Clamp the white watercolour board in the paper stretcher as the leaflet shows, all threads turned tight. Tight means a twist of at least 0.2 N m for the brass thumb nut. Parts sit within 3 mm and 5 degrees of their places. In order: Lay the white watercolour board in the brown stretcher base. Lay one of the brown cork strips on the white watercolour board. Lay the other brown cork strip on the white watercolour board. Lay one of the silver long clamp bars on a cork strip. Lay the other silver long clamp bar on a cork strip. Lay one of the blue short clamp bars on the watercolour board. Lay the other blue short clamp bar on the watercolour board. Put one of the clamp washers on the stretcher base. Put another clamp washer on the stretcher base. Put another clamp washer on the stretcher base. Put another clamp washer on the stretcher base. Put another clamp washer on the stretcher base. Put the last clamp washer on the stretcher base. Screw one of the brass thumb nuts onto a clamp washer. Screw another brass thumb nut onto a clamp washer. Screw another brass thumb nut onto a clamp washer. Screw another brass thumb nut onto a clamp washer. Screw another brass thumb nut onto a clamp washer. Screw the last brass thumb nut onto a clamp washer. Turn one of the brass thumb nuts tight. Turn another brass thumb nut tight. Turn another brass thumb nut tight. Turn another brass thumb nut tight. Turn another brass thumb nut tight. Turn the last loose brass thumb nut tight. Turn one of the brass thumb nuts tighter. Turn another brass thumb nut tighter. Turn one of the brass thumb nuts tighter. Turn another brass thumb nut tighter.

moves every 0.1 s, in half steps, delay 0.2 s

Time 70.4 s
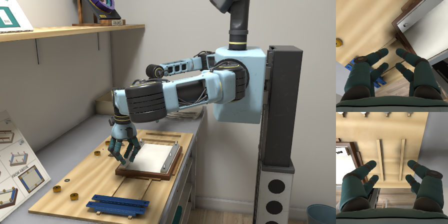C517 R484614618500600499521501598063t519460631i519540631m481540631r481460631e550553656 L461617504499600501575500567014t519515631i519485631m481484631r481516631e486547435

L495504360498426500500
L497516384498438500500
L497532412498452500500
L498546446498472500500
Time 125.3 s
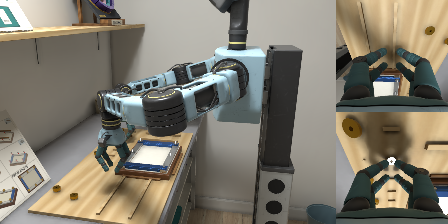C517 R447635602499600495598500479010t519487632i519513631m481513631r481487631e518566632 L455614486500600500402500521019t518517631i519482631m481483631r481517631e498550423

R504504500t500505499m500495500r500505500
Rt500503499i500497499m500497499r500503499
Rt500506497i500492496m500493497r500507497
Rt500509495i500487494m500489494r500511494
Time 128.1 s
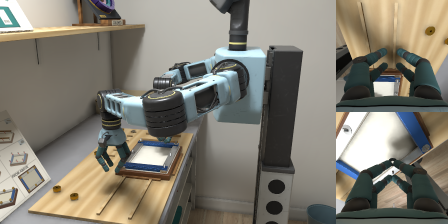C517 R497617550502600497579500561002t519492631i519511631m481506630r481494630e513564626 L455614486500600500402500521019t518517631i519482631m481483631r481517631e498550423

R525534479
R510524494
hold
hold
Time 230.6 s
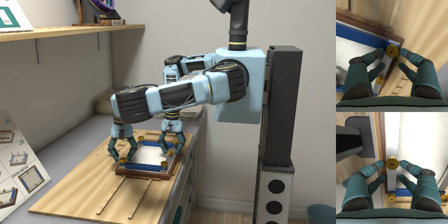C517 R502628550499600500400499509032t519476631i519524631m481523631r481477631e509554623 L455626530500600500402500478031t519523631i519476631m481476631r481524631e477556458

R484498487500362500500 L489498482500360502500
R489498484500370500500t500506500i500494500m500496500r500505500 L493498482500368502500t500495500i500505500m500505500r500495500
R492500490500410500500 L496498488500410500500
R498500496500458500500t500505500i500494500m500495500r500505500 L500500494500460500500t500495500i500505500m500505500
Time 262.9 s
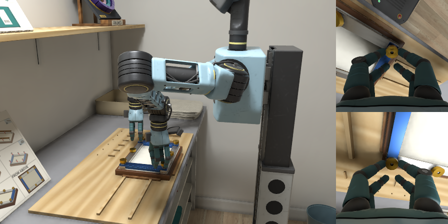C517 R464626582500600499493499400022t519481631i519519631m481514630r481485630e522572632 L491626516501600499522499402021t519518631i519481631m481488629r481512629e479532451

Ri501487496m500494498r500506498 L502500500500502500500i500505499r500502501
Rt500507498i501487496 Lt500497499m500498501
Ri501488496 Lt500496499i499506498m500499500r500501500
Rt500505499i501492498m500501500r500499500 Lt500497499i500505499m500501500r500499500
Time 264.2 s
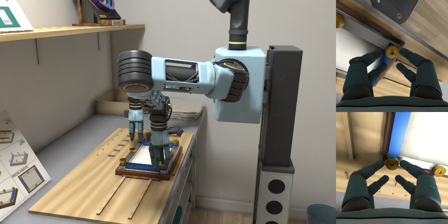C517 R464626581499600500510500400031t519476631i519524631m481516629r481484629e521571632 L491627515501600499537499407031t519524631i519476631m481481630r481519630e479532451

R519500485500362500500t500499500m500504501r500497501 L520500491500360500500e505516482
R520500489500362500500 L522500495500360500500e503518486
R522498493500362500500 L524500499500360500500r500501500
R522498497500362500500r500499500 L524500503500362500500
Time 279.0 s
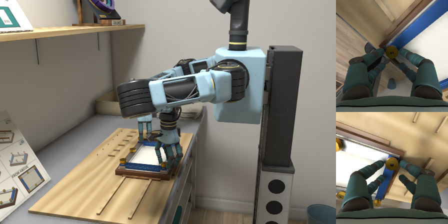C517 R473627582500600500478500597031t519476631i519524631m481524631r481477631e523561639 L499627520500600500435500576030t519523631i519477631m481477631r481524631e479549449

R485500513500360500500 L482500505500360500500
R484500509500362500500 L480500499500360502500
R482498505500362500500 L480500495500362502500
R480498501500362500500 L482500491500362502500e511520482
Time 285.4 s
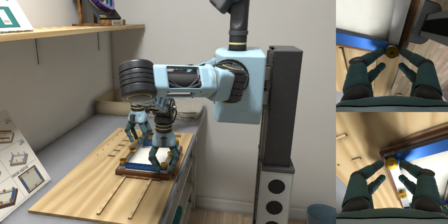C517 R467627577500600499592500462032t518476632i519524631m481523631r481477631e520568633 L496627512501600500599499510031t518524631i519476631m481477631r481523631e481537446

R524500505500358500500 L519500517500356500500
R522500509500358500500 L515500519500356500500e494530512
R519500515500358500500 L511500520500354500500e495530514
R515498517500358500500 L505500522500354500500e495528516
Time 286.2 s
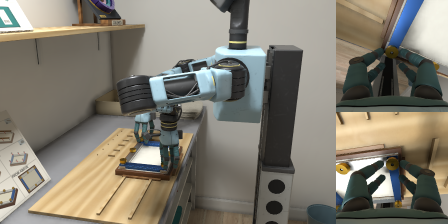C517 R473627580500600500523500597032t518476632i519524631m481523631r481477631e522561638 L500627518500600500471500596031t518524631i519476631m481476631r481523631e479547448

R493498520500358500500 L484498511500356500500
R489498518502358500500e496478502 L482500507500356500500
R485498515502358500500 L480500503500354500500
R482498511500358500500 L484500501500382500500t500490500i500506500m500510500r500490500
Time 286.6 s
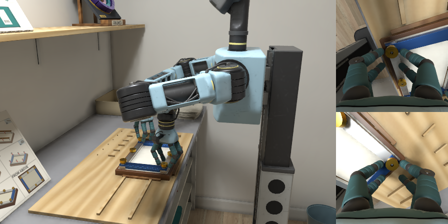C517 R472627584500600500441500581032t518476632i519524631m481523631r481477631e523559640 L497627521500600500408500539031t518524631i519476631m481476631r481523631e479552449

R482500505500358500500 L490500500500428500500
R480500501500358500500 Lt500495500i500506500m500505500r500495500
R480500497500358500500 L502498500500498500500t500502500m500504500r500496500
R484498495500384500500t500506500i500494500m500490501r500506500 L506498500500506502500t500491497i500514495m500512496r500489496
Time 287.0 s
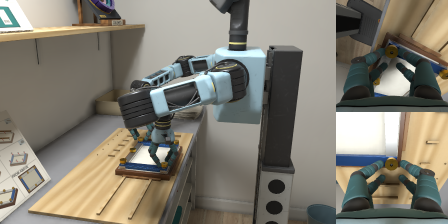C517 R469627586500600500400500508032t518476632i519524631m481523631r481477631e522556639 L494627521500600500403500476022t518518632i519480632m481484631r481516631e480555448

R492498496500430500500 L504500500500510502500t500481492i500526488m500524488r500477488
Rt500506500m500495500 L504500500500510500500t500475488i500534481m500530482r500470482
R502498500500498500500t500501500i500494500m500496500r500506500 L504498500500510500500t500477489i500532483m500521487r500479487
R504498500500506500500t500506498i500494498m500493498r500506498 L508498498500534500500t500479490i500531484m500518489r500482489e498490506
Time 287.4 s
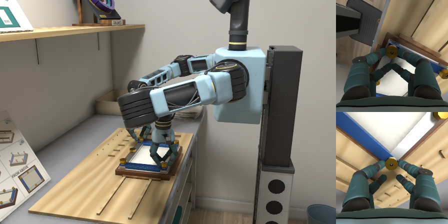C517 R466627585500600500415500448023t518480632i519519631m481516632r481481631e520555638 L494627521500600500402500479019t518517631i519482631m481495627r481506627e480555448

R504498500500508500500t500515494i500481492m500480491r500518492 L516498499500578500500i500530484e494480508
R504500500500508500500t500523490i500470484m500471483r500527485 L522498497500618500500
R504498500500510502500t500523489i500468482m500474484r500525485 L524498493500640500500
R506498500500532502500m500480487r500521488 L523498487500646500500
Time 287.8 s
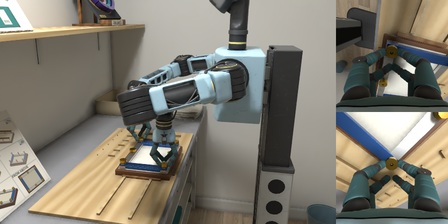C517 R466627585500600500413500450019t518482631i519517631m481505628r481492628e520555638 L496627522500600500400500508018t518517631i519482631m481495627r481505627e480554449

R514498503500574500500m500480488r500520488 L521498483500648500500e498472500
R518498503500610500500i500468482 L515498479500646500500e500470496
R522498499500630500500m500480487 L511498476500646502500e500464494
R522498495500634500500 L505498476500646502500
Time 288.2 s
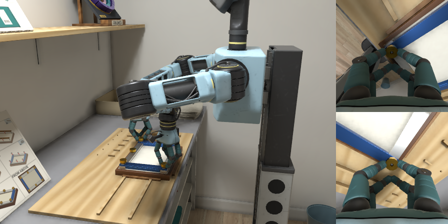C517 R468627586500600500403500476018t518483631i519517631m481503627r481493627e521556638 L499627520500600500443500582018t518517631i519482631m481495627r481505627e479550449

R522498491500636500500 L501498476500648500500
R519498487500636500500 L495498476500648500500
R517498483500638500500 L489498478500648500500
R513498480500638500500 L485498481500646500500e504466490
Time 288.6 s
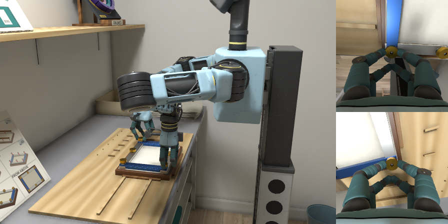C517 R471627585500600501415499553018t518483631i519517631m481503627r481493627e523557640 L500627516500600500528500596018t518516630i519482631m481495627r481505627e479545448

R509498478500636500500 L481498485500646500500e504468498
R505498478500636500500e492510490 L478498491500648500500e500464502
R501498478500636500500 L478498495500648500500
R497498478500636500500 L478498501500648500500
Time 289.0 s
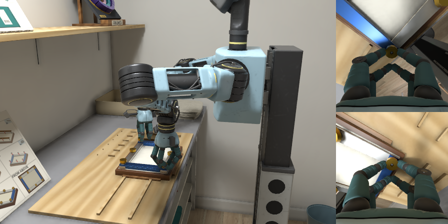C517 R473627582500600501483499598018t518483630i519517631m481503627r481493627e523560639 L497627513501600500592499538018t518517630i519482631m481495627r481505627e480539446

R493498480500636502500 L478498507502646500500
R489498482500636502500 L480498511502646500500i500531483e495474520
R485498485500636502500 L483498515502648500500
R482498489500636502500 L487498520500648502500
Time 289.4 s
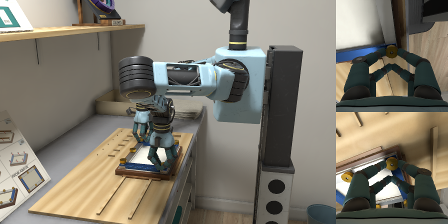C517 R472627579501600501561499579018t518483630i519518631m481503627r481493627e521562637 L493627513501600500588499452018t518517630i519482631m481495627r481505627e480535447

R482498493500636502500 L493498522500648500500
R480498497500636502500t501521491i500466481m500479487r500521488 L497498520500620500500
R480498501500636502500 L500498512500574500500
R482498505500636502500
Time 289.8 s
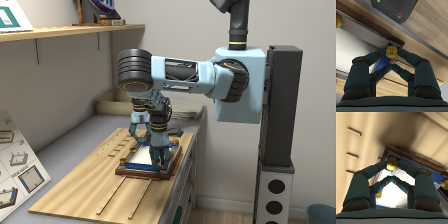C517 R469627577501600500600499509018t518483630i519518631m481503627r481493627e520566634 L491627516500600500518500402018t519517630i519482631m481495627r481505627e479531452

R484498509500636500500
R485498513500636500500
R489498516500636500500t500521491i500468482m500481487r500520488e504508500
R493498514500612502500
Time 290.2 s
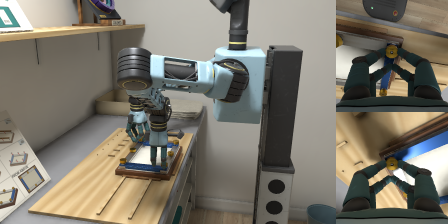C517 R466627578500600499574499433018t519483630i519517631m481503627r481493628e520569632 L491627517500600500496500400018t519517630i519482631m481495627r481505627e478531454

R498498508500570502500
hold
R502498500
hold
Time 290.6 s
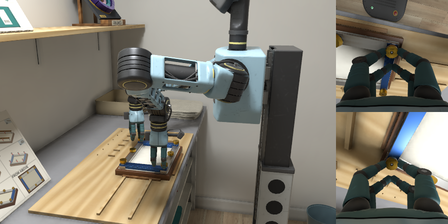C517 R464627580499600499524499403019t518482631i519517631m481503627r481493628e521570633 L491627517500600500496500400018t519517630i519482631m481495627r481505627e479531454

Rt501520491i500469483m500482488r500519489
R502498502500520500500 Lt500489496i500517493m500510495r500490495
R502498508500554500500 L504498500500500500500t500501500i500501500m500501500r500501500
R502498512500586500500 L504498500500498500500t500502500i500498500m500498500r500502500
R503498514500602500500 Lt500504500i500496500m500496500r500504500
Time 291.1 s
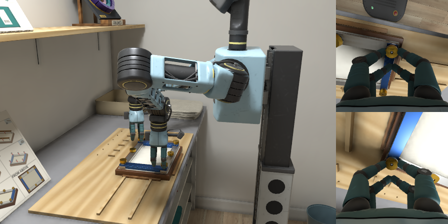C517 R464627581499600499517499401019t517482631i519517631m481503627r481493628e521570633 L491627517500600500497500400019t520517631i519482631m481495627r481506627e479531454

R504498512500586500500i499468483m500481488 L502500498500496500500t499505500i500494500m500489501r500510501
R506498506500554498500t502521491i499468482r500520488 Lt499506500m500487503r500512503
L504498498500496500500t499502500i500498500m500488503r500511503
R512498496 Lm500492502r500508502
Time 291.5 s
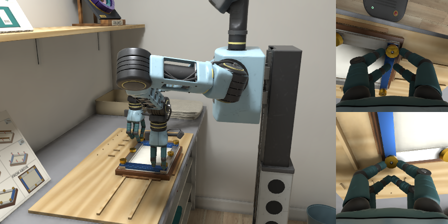C517 R463627583499600499465499406017t517483630i519516630m481503627r481493628e523572633 L490628517500600500498500400029t519523631i519477631m481488628r481513628e479531454

L504498498500496500500m500495501r500505501
hold
Ri499470483 L504498494500472500500r500502501
Ri499470483 L507498486500430500500e504506488
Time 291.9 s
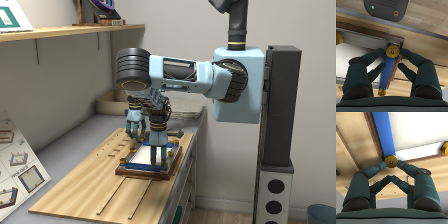C517 R463627584499600500460499409016t517483630i519516630m481503627r481493628e523572633 L490627517500600500500500400032t518524631i519476631m481478631r481522630e479531454

Rt502520492i499470483 L511498480500390502500m500499500e505506476
Ri498470483 L513500478500370502500e507514476
Ri498470483 L517498481500366500500e507518472
Ri498470483r500519489 L521500485500364500500e505518476
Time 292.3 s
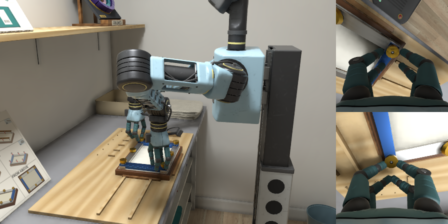C517 R463627584499600500460499409016t517483630i519516630m481503627r481493628e523572633 L491627515500600500543499410032t518524631i519476631m481477631r481523631e479531452

Ri498471484m500482489 L522498489500364500500
Rt502519492i498471484r500518490 L524500491500364502500
Ri498471484m500483489 L524498497500364502500
Ri498472484 L524498499500364500500
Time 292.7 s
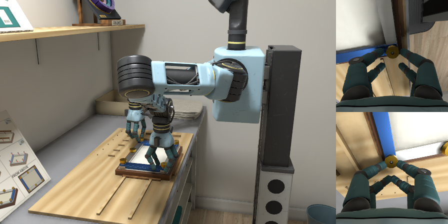C517 R463627584499600500460499409016t517483631i519516630m481503627r481493628e523572633 L494627513501600500595499470032t518524631i519476631m481477631r481523631e480534448

Ri498472484 L524498505500364500500e498522498
Ri498472485 L524500509500364500500e496522506
Rt502518493i497472485 L520500511500388500500t500490500i500511500m500510500r500494500
Ri497472485 L514498507500432500500
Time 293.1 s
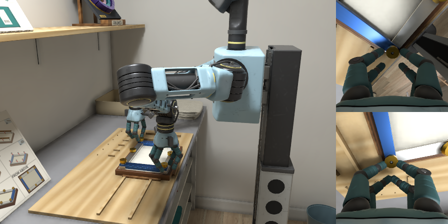C517 R463627584499600500460499409017t517483631i519516630m481503627r481493628e523572633 L497627513501600500587499550032t518524631i519476631m481477631r481523631e481539446

Ri497472485m500483490 Lt500495500i500506500m500505500r500494500
Ri497472485 L504498498t500501500i500500499m500504500r500494500
Ri497472485r500517491 Lt500495498i500509497m500505498r500494498
Ri497472485 Lt500485494i500522491m500518492r500483492
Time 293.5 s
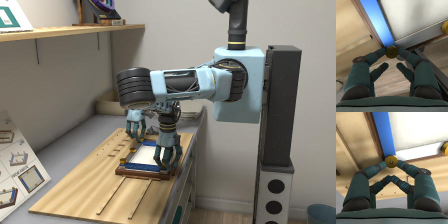C517 R463627584499600500460499409017t517483631i519516630m481503627r481493628e523572633 L499627514501600500560499580022t518519632i519481632m481484631r481518631e480542447

Ri497472485 Lt500477490i500533484m500528485r500473485
Ri497473486m500484490 Lt500475488i500536480m500527484r500473484
Ri497473486 Li500535480m500520487r500479487
Ri496473485 L504498498500502502500t500477489i500534481m500519488r500480488
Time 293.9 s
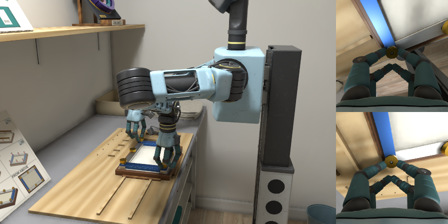C517 R463627584499600500460499409017t517483631i519516630m481503627r481493628e523572633 L499627514501600500560499580018t518517631i519483631m481496627r481506627e480542447

Ri496473485 L502498498500504502500t501478490m500518489r500481489
Ri496473485 Li500533482r500482489
Ri496473485 L502498496500504500500
Ri496473485 L502498498502504500500
Ri496473485 L502498498502506500500m500517490
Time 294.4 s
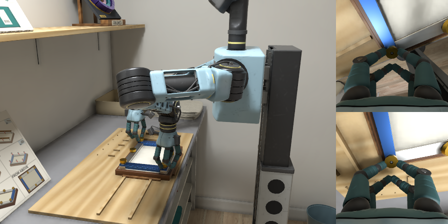C517 R463627584499600500460499409017t517483631i519516630m481503627r481493628e523572633 L499627514500600500562500579018t519517631i519482631m481496627r481506627e480542447

Ri496472485 Li500532483r500482490
Ri496473485 L502498498500506500500t500479491
Ri496473485
Ri496473485 L500498496500526502500
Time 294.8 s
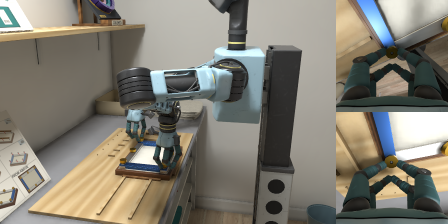C517 R463627584499600500460499409017t517483631i519516630m481503627r481493628e523572633 L499627514501600500564499577018t519517631i519482631m481496627r481506627e480542446

Ri495473485r500516491 L496498492500560502500
Ri495473485 L490498490500592500500
Ri495473485 L486498491500608500500
Ri495473485 L484498493502614500500e502472500
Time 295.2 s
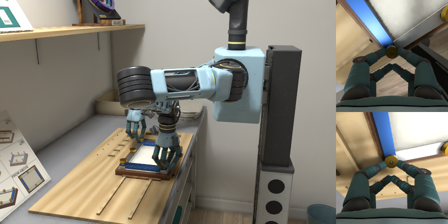C517 R463627584499600500460499409017t517483631i519516630m481503627r481493628e523572633 L498627513500600500579500561018t520517631i519482631m481496627r481506627e480541446

Ri495473485 L484498495502616500500
Ri495473485 L488498498500596500500
Ri495472485 L494498498500558500500t498479491i501531484m500516490r500483490
Rt502517493i495472485 Li501529485
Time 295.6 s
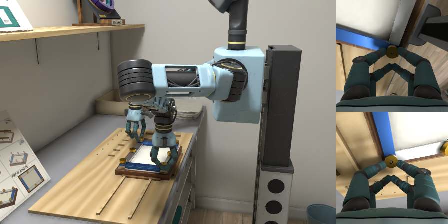C517 R463627584499600500460499409016t517483631i519516630m481503627r481493628e523572633 L495627513501600500600499499018t521517631i519483631m481496627r481506627e481537446

Ri495472485 Lt498481491i501528485m500515491r500484491
Rt502515494i494473486m500485491 L502498490500502502500t498481492i502527486r500485492
Ri494473486r500515492 Li502527487m500514492
Ri494473486 Li502527487
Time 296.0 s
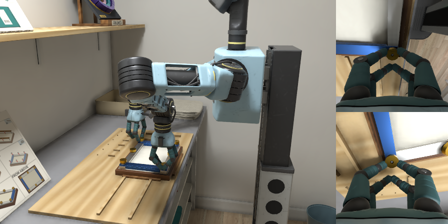C517 R463627584499600499459499409017t517484631i519517631m481503627r481493628e523572633 L495627513501600500598499482016t521517631i519484631m481496627r481506627e480536447

Ri494473486 Li502526487r500486492
Rt501508497i497486494m500492496r500508496 L502498492500498500500t499490496i501514494m500507496r500493496
R508498494500498498500t500501500i500501500m500501500r500501500 L502498490500494500500t500501500i500501500m500501500r500499500
R508498494500496498500t500498500i500502500m500502500r500498500 L504498490500490500500t500502500i500498500m500498500r500502500
Rt500496500i500503500m500504500r500496500 L504500492500486500500t500504500i500496500m500496500r500504500
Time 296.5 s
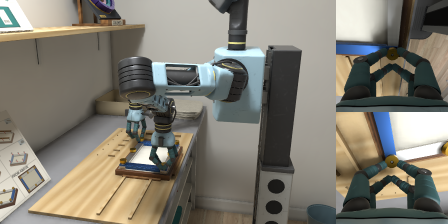C517 R464627584499600499459499409017t517484631i519517631m481503628r481493628e523572633 L495627513500600500598500482017t521517631i519484631m481496627r481507627e480536447

R506498494502496500500t501493500i500506500m500513501r500490501 L504500494500486500500t499507500i500493499m500488501r500510501
R502500496502496500500t501493500i500507500m500515502r500489502 L504500496500486500500t499507500i500493499m500486503r500512502
R500500498500494500500t501495500i500503500m500513502r500490502 L504500498500486500500t498503500m500487503r500511503
Rt501500500m500508502r500493502 L504500500500484500500i500498500m500491502r500508502
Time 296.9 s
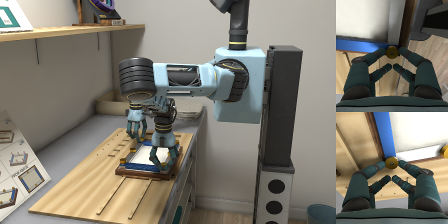C517 R464627583500600500461500408026t517478631i519521631m481509628r481488628e523572633 L495627512500600500599500489027t521522631i519479631m481491627r481511628e481536446

R502498500500496500500m500505501 L504500500500488500500t499498500i500501500
Ri500499500m500503501r500497501 L504498500m500497501r500503501
R502498494500472500500t500501500 Lm500498501
R500500488500426500500
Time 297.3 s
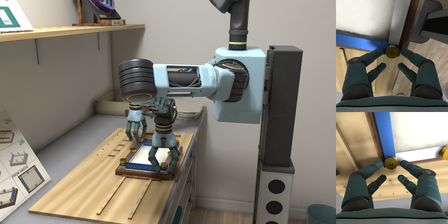C517 R464627583500600500463500407033t518475631i519525631m481522631r481478631e523572633 L495627512500600500600500497034t519525631i519475631m481478630r481522630e481537446

R501500482500386500500 Lr500501500
R503498478500364500500
R509498478500360500500
R513498480500358500500
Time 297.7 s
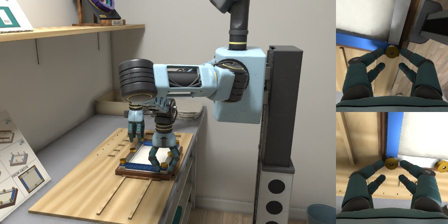C517 R464627581500600500498500400032t519476631i519524631m481523631r481477631e521571632 L495627512500600500600500498032t519524631i519476631m481476631r481524631e481537446

R517498485500358500500
R521498487500358500500
R522498491500358500500
R522500495500358500500
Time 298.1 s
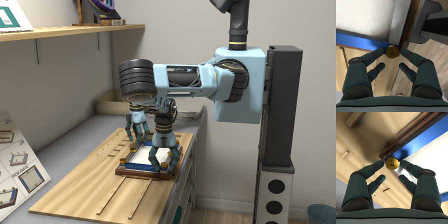C517 R466627578500600500575500433032t519476631i519524631m481523631r481477631e520568632 L495627512500600500600500498032t519524631i519476631m481476631r481524631e481537446

R520500499500384500500t500511500i500489500m500490500r500505500
R514500501500430498500
R506498500t500505500i500495500m500495500r500505500
Rt500500499i500501499m500496500r500505500
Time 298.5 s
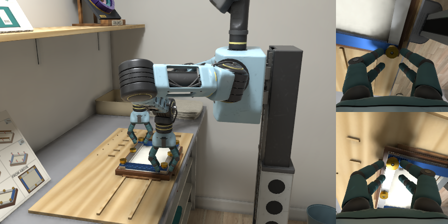C517 R469627577500600500599500510028t519478631i519522631m481522631r481477631e520566634 L495627512500600500600500498032t519524631i519476631m481476631r481524631e481537446

Rt500500499r500505500
Rt500506498i500491497m500495498r500505498
Rt500514495i500477492m500483492r500517493
Rt500521490i500466484m500473484r500527485
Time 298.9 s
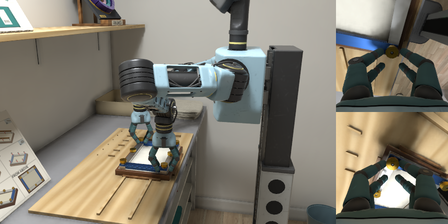C517 R470627577501600500597499523023t519482631i519521631m481514631r481484631e520565634 L495627512500600500600500498032t519524631i519476631m481476631r481524631e481537446

Rt500524489i500464481m500473483r500527484
R502498500500502502500t500522489m500480487r500520487
R502498500500504502500t500521490i500466482m500481488r500519488
Ri500467483m500482489r500518489
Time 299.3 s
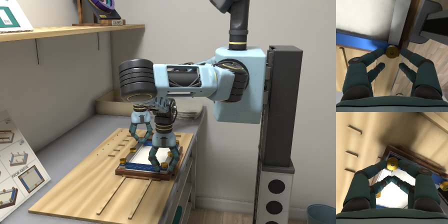C517 R470627577501600500597499522018t519484630i519519631m481504627r481494627e520565634 L495627512500600500600500498032t519524631i519476631m481476631r481524631e481537446

R500498500500506500500
hold
R500498498500506500500t500520491i500468484
R502498498500506500500
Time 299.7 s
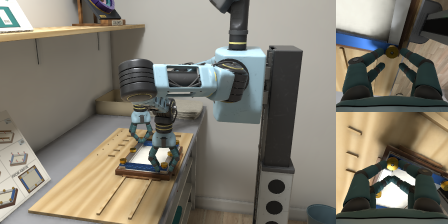C517 R470627577500600500598500520018t518484630i519519631m481504627r481494627e520566634 L495627512500600500600500498032t519524631i519476631m481476631r481524631e481537446

R502498500500506500500m500483490r500517490
R502498500500506500500
R500498500500518500500
R496498498500538502500
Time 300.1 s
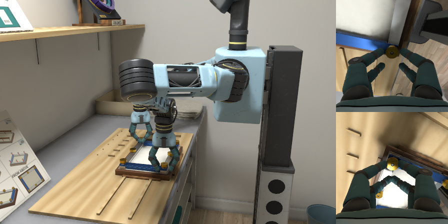C517 R469627577501600500599499517018t518484630i519519631m481504627r481494627e520566634 L495627512500600500600500498032t519524631i519476631m481476631r481524631e481537446

R492498500500558502500
R490498500500568500500
R492498500500560500500
hold
